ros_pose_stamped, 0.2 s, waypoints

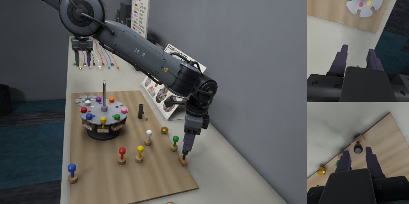R 521 -354 98, 0 0 -100, -38 -92 0, 34. L 143 203 169, 0 0 -100, -98 -20 0, 42. Base. Camera 246 -852 537, 23 85 -48, 97 -20 11
right_pose: {position: {x: 0.5206, y: -0.3539, z: 0.0984}, orientation: {x: -0.981, y: 0.196, z: 0.000, w: 0.000}}
right_gripper: {position: 0.0336}
left_pose: {position: {x: 0.1433, y: 0.2034, z: 0.1693}, orientation: {x: 0.773, y: -0.634, z: 0.001, w: 0.001}}
left_gripper: {position: 0.0424}
base: {forward: 0.0000, left: 0.0000, turn_left: 0.000}

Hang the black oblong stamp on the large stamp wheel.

right_pose: {position: {x: 0.5207, y: -0.3538, z: 0.0772}, orientation: {x: -0.981, y: 0.196, z: 0.000, w: 0.000}}
left_pose: {position: {x: 0.1433, y: 0.2035, z: 0.1694}, orientation: {x: 0.773, y: -0.634, z: 0.001, w: 0.001}}
base: {forward: -0.0001, left: 0.0000, turn_left: 0.000}
